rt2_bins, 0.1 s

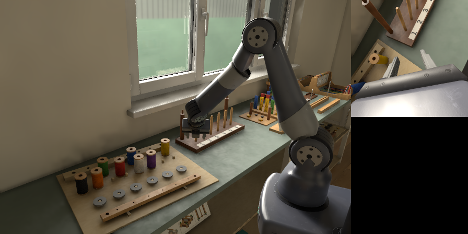R 487 -180 137, 19 -60 -78, -95 -31 0, 59. Base. Camera 160 793 649, 37 -85 -38, -91 -40 1

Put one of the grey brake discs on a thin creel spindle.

0 132 145 121 128 129 126 119 128 128 128
